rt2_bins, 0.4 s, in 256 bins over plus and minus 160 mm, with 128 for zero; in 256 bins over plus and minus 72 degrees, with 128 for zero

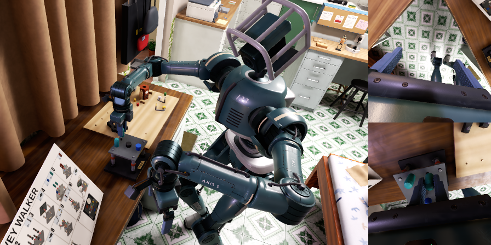R 497 -176 159, -1 0 -100, -63 -78 1, 19. L 496 310 291, 0 0 -100, 0 -100 0, 110. Base. Camera 672 685 930, -37 -69 -62, -92 37 15

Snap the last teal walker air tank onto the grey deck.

0 130 131 125 128 128 128 255 128 128 128 128 128 128 0 128 128 128
